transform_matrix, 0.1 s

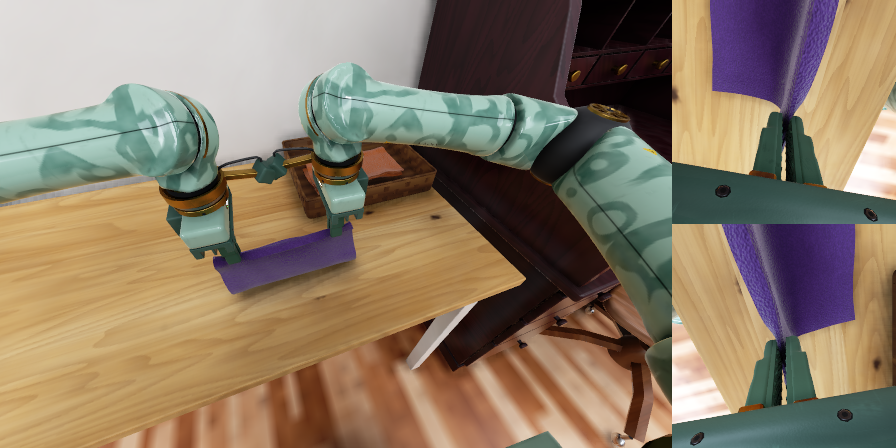R 495 -91 923, 6 2 -100, 100 6 6, 6. L 481 84 922, 6 0 -100, -100 -6 -6, 6. Base. Head -14 46. Camera 206 -20 1237, 68 -17 -72, -25 -97 0
right matrix: -0.061 0.997 0.056 0.495 0.998 0.060 0.015 -0.091 0.012 0.056 -0.998 0.923; gripper: 0.006
left matrix: 0.056 -0.997 0.061 0.481 -0.998 -0.056 -0.003 0.084 0.007 -0.060 -0.998 0.922; gripper: 0.006
base: 0.000 0.000 0.000
head: -0.250 0.799

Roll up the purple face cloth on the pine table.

right matrix: -0.061 0.998 0.034 0.471 0.998 0.061 0.015 -0.093 0.013 0.035 -0.999 0.899; gripper: 0.007
left matrix: 0.057 -0.997 0.042 0.458 -0.998 -0.057 -0.006 0.083 0.008 -0.041 -0.999 0.897; gripper: 0.007
head: -0.248 0.799
